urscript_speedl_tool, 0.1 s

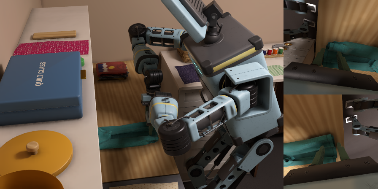R 48 938 1336, -2 97 -26, 98 7 17, 40. L 60 939 1228, -10 97 23, -98 -7 -17, 40. Base. Camera 990, 0 52 86, 100 1 0

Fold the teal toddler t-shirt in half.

speedl(in_tool([0.003, 0.002, 0.015, 0.00, 0.00, 0.00]), a=5) # right
rq_move(162) # right
speedl(in_tool([0.003, -0.001, 0.017, 0.00, 0.00, 0.00]), a=5) # left
rq_move(162) # left
set_base([0.000, 0.000, 0.00])
